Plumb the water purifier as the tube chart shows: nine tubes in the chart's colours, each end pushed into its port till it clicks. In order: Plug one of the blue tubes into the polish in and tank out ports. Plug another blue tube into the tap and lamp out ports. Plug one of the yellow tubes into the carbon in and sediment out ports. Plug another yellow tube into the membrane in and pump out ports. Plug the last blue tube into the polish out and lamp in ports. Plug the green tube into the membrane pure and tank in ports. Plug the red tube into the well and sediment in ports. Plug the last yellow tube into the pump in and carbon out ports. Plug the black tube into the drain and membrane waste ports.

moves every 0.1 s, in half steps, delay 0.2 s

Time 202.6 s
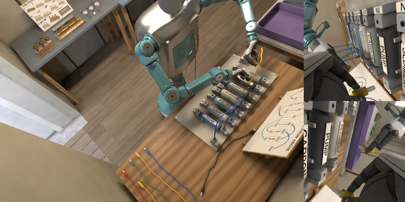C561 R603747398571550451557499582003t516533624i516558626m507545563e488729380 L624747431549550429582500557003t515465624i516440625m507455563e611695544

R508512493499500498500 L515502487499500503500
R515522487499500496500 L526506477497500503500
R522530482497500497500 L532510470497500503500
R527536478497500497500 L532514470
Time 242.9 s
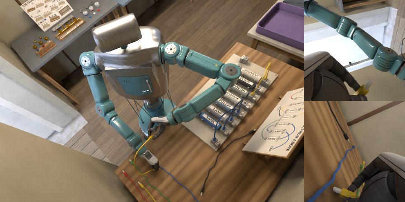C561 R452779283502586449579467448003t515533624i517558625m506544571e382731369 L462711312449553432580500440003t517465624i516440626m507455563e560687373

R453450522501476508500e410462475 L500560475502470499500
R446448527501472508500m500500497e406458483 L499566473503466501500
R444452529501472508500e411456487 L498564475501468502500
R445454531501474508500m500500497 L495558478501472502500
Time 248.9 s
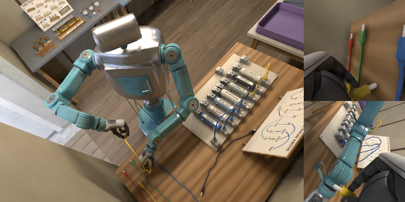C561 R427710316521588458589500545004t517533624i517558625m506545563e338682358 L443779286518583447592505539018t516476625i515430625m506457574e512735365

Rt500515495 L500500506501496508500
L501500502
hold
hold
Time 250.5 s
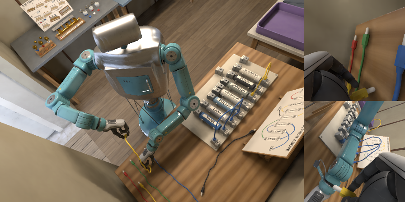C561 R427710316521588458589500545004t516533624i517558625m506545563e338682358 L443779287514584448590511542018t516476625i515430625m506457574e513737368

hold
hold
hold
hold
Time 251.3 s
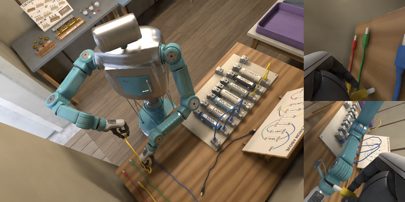C561 R427710316521588458589500545004t516533624i517558625m506545563e338682358 L443779287514584448590511542018t516476625i515430625m506457574e513737368

Lt499494500i500504500
Lt499495500i500504500
Lt500495500i500504500
Lt500495500i500505500
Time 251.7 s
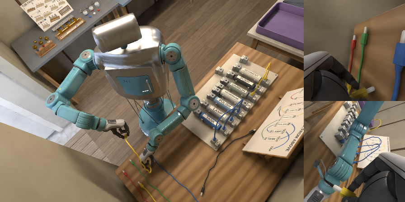C561 R427710316521588458589500545004t516533624i517558625m506545563e338682358 L443779287515583446591510541010t515470625i515434625m506457574e513737368

Lt500495500i500505500
Lt500495500i501505500
Lt500498499i500501499
Lt501493498i501506498m500500499
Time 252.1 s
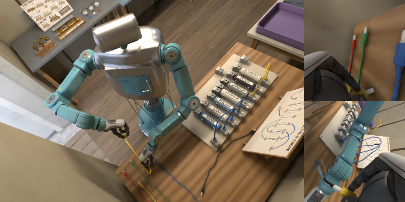C561 R427710316521588458589500545004t516533624i517558625m506545563e338682358 L443779287515583446591510541002t515465625i515439626m506457574e513737368

Lt501488495i501512496m500500497
Lt501485494i502515495
R494500500497502499500 L504494499500502500500m500500497
R487498498493504498500 L510484499497504499500t501493498i501506498m500500497
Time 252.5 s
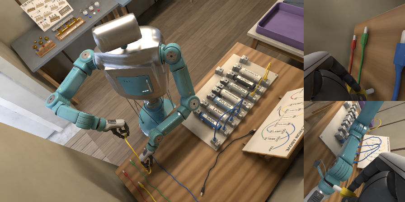C561 R427710316521588458589500545004t516533624i517558625m506545563e338682358 L443779287515583446591510541000t515462624i516441625m506456572e513737368

R473498496486508496500 L515466501493510498500t501492497i501507497m500500497
R463498496481512494500 L516452505491514497500t500503502i500498502m500500504
R473500496486510496500 L512464504t500502502
R491500497 Lt500501502i500500502
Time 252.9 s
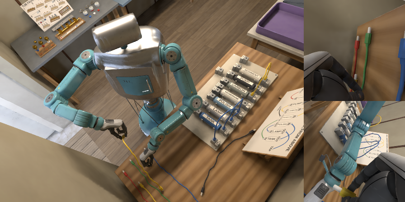C561 R423710315521585451591502541004t516533624i517558625m506545563e334683360 L446774287513581443593511536000t515457622i517446624m506456569e517735367

R499502498500500500500 L502502499500500500500t500498501i500504501
Li500505500
L500500500t500493498i501508498m500500499
Lt501486495i502514495m500500497
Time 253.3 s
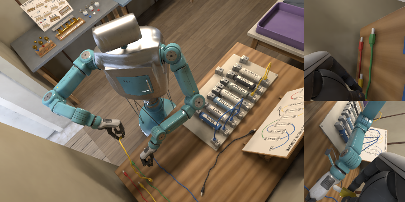C561 R421710314520582447592502538004t516533624i517558625m506545563e330684363 L447771288512580441594511533000t515459625i516446626m506456574e520734367

Lt501491497i501508497
Lt500498499i500501500m500500497
Lt500499499i500499500
Li500499500m500500501
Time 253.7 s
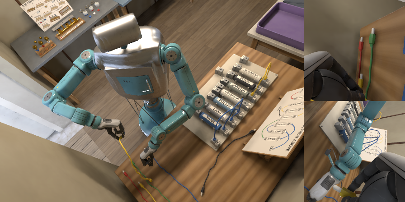C561 R421710314520582447592502538004t516533624i517558625m506545563e330684363 L447771288512580441594510534000t514459625i517450625m506456571e520734367

Lt501495498i501503499
Lt501496499i501500500
Li500499500m500500501
Lm500500501
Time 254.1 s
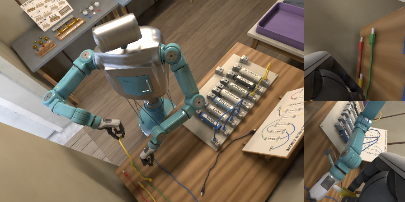C561 R421710314520582447592502538004t516533624i517558625m506545563e330684363 L447771288512580441594510534000t514461625i517450625m506456572e520734367

Lt500497499m500500501
Li500498500m500500501
Lm500500501
hold
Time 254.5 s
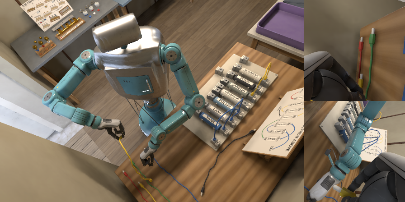C561 R421710314520582447592502538004t516533624i517558625m506545563e330684363 L447771288512580441594510534000t515461625i517450625m506456573e520734367

Li500499500
hold
hold
Li500498500
hold
hold
hold
hold
hold
hold
hold
Lt500497499
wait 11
Rt500516494i501486495
hold
hold
hold
hold
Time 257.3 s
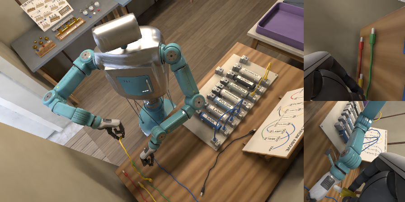C561 R421710314520582447592502538003t516534624i516559625m506545562e330684363 L447771288512580441594510534000t515461625i518450625m506456573e520734367

Rt502514495i503484494
hold
hold
hold
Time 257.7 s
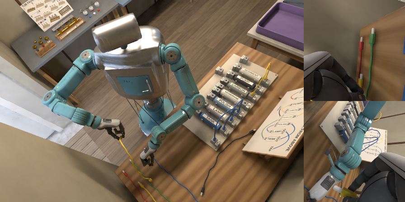C561 R421710314520582447592502538003t515534623i516559625m506545562e330684363 L447771288512580441594510534000t515461625i518450625m506456573e520734367

hold
hold
hold
hold
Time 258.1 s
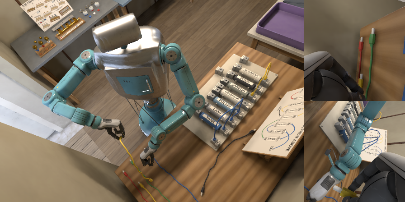C561 R421710314520582447592502538003t515534623i516559625m506545562e330684363 L447771288512580441594510534000t515461625i518450625m506456573e520734367

R503500495 Lt500498499i500497501
R509502489 Lt500505500i499490502
R516504478 Lt500513500i498482502m500500501
R520508470 L501500497500502500500t500516500i498479501
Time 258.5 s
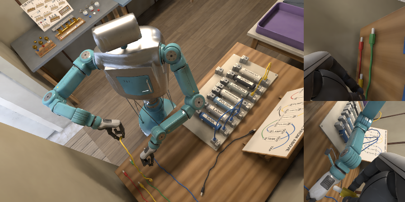C561 R421710314520582447592502538003t515534623i516559625m506545562e331684363 L447771288512580441594510534000t515461624i518448626m506456573e520734367

R524508465 L503500491499506503500
R525508462 L509500482499512503500i499491498
R525508460 L512500473499518504500t500502500i499499498
R525508460 L516498465498522507500
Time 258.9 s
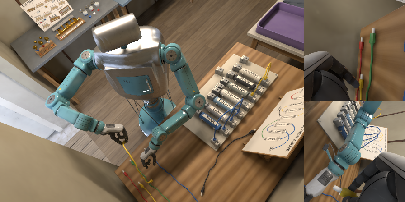C561 R425711308520582447592502538003t515534623i516559625m506545562e336684359 L447771287511580441594511532017t514476625i516430628m506456574e521733367

R523506463 L518496465498524507500t501499500
R523506467 L518496465498524507500
R517504475 L517498463498522507500
R509502484 L518498465498518507500
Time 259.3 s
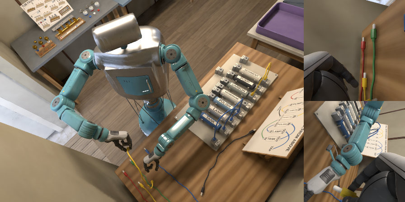C561 R431713299520582447592502538003t515534623i516559625m506545562e344685355 L450770279496579439598516514019t515477624i515429626m506456574e526724361

R504500492 L514496472497514505500
L506496485499512504500
L501498496
R500500500
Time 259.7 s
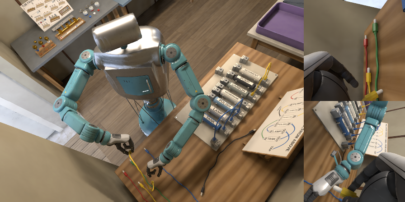C561 R433713296520582447592502538003t515534623i516559625m506545562e348686353 L453770272486577438598520502019t515476624i515429626m506456574e526717355

hold
hold
hold
L498506494498500501500
L494514489499500503500
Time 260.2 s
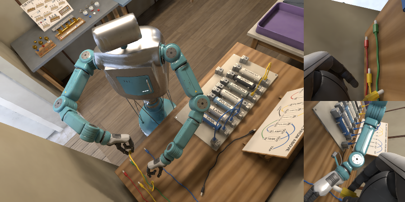C561 R433713296520582447592502538003t515534623i516559625m506545562e348686353 L453769272484578439598520500019t515476624i515429626m506456574e525718355

L490522482499498504500
L488526477499498504500
L485530475500498506500
L487530475500496506500
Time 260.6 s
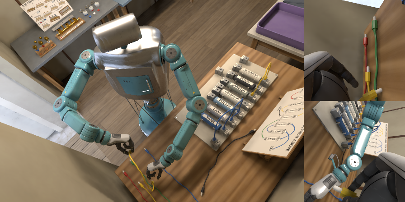C561 R433713296520582447592502538003t515534623i516559625m506545562e348686353 L451773269483577438597523501019t515476624i515429626m506456574e521720355

L489524480
L494516487501498502500
L497508492t500499500
hold
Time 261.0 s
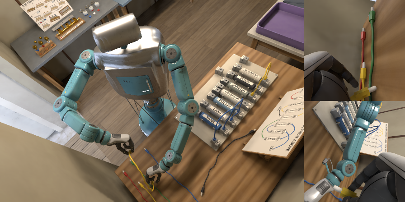C561 R433713296520582447592502538003t515534623i516559625m506545562e348686353 L448778265481576438596526502019t515476624i515429626m506456574e510724354

hold
hold
Lt500495500i500505500
L499498498501500502500
Lt500495500i500505500
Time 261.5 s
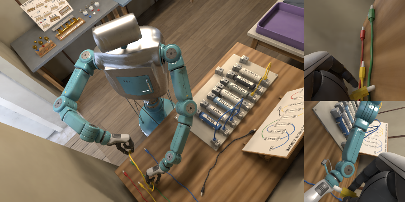C561 R433713296520582447592502538003t515534623i516559625m506545562e348686353 L448779264481576438596527503018t515475624i515429626m506456574e507724354

Lt499496500i500505500
Lt499496500i500505500
Lt500496500i501505500
Lt500496500i501505500
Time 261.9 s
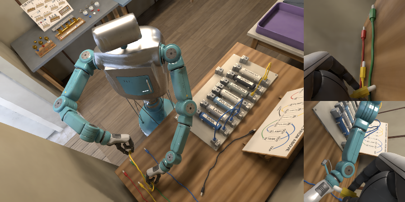C561 R433713296520582447592502538003t515534623i516559625m506545562e348686353 L448779264480576439596527503009t515470624i515435626m506456574e507724354

Lt500495500
Lt501495498i501506498m500500499
Lt502489496i502513495m500500497
Lt502484494i503518493
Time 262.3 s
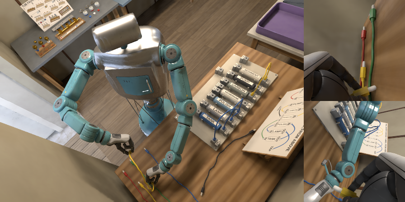C561 R433713296520582447592502538003t515534623i516559625m506545562e348686353 L448779264480576439596527503004t515466625i516439627m506456574e507724354

Lm500500497
R494500500497502499500 L506492500499500498500m500500497
R484498501493504498500 L511480501497502497500t502484494m500500497
R470498504486510496500 L516460505492504496500m500500497
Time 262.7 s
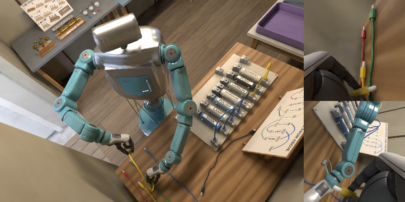C561 R433713296520582447593502538003t515534623i516559625m506545562e348686353 L448779264480576439596527503002t515466624i517441625m506456571e507724354

R458496506481514494500e441500530 L516442511491506497500
R446494509477516493500 L512428523490506495500m500500497
R440490509474518492500 L506420536487508494500
R439486508472518492500 L497418547487508492500t502484495m500500497
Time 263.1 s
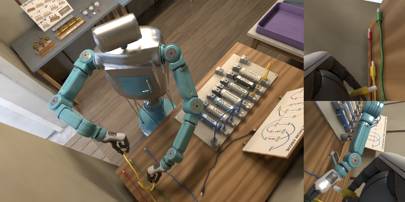C561 R427713296519576438595502531003t515534623i516559625m506545562e340686357 L451771265481574435597525499002t515466624i517441625m506456568e516722354

R441480507472518492500 L490416552487508492500
R449476504475518494500 L488414552487508494500m500499498
R459478503479516494500 L489416554487510494500
R471482501484510495500 L488416552487510494500
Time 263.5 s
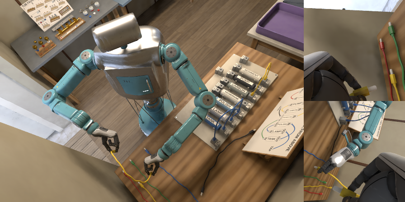C561 R412708297512559420599502516003t515534623i516559625m506545562e326688368 L451751275481567428598517491002t515466624i517441625m506456564e532713356

R482490502491506497500 L488416552485508494500
R492494501 L488414552485508494500
R497498499498502501500 L490414552487508494500
L489416550487508492500
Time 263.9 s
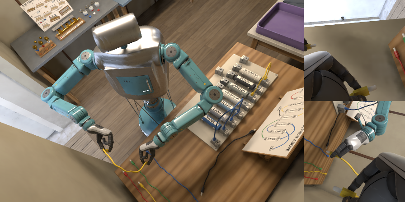C561 R407704298508550414600500509003t515534623i516559625m506545562e320689374 L448732287480560423598511483003t515466624i517441625m506455563e540707358

L489418550487508492500
L489424548487508494500
L491434541490506495500
L495452529492504496500
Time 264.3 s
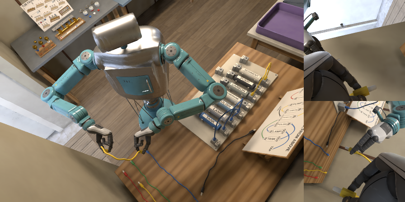C561 R406704297507550414600500508003t515534623i516559625m506545562e320689374 L446714297479553418597504477003t515466624i517441625m506455563e543701358

L496470518495504497500
L497486509t503484495m500500499
L499496503
Rt503514496i502483494
